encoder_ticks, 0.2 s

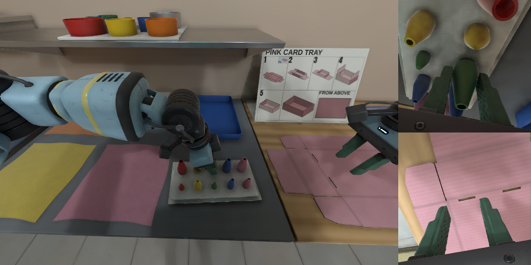R joints 146 75 -99 121 -77 99 -45, 412 -367 112, 1 1 -100, 100 1 1, 38. L joints 132 21 -98 111 -83 63 3, 435 -31 44, 3 -35 -94, 100 8 0, 31. Torso joints 348. Base. Head 2 44. Camera 216 2 392, 72 2 -70, 3 -100 0
3708,2902,921,3422,1172,3173,1542,38,3546,2291,935,3309,1101,2760,2086,31,348,0,0,2048,2067,2550

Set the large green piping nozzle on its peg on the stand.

3708,2902,921,3422,1172,3173,1542,38,3541,2291,931,3310,1093,2756,2088,26,348,0,0,2048,2066,2550
